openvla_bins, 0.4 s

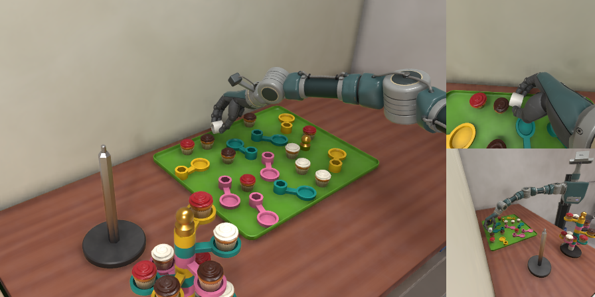R -9 -67 1386, -46 79 39, -35 -57 74, 28, tips 15 26 124, 24 69 125, 6 69 125, -10 41 58, -21 40 52. Base. Camera 778, 4 -83 -56

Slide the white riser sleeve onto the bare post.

116 106 80 144 110 81 34 128 128 128 128 128 128 128 128 128 128 129 127 128 129 127 128 128 128
